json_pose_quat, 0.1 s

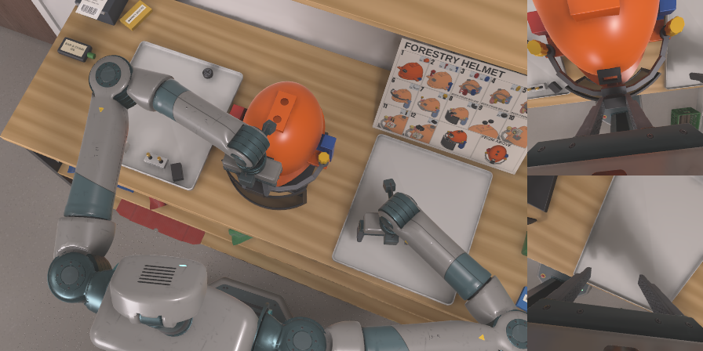R 425 -360 98, 0 0 -100, 25 -97 0, 111. L 425 -19 225, -3 -1 -100, -5 -100 1, 48. Base. Camera 28 -255 1657, 28 15 -95, 32 -95 -6
{"right": {"position": [0.425, -0.360, 0.098], "rotation": [0.000, -0.992, -0.125, 0.001], "gripper": 0.111}, "left": {"position": [0.425, -0.019, 0.225], "rotation": [0.004, 1.000, -0.023, -0.014], "gripper": 0.048}, "base": [0.000, 0.000, 0.000]}

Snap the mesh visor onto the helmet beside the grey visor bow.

{"left": {"position": [0.425, -0.020, 0.234], "rotation": [0.004, 1.000, -0.023, -0.012], "gripper": 0.038}}
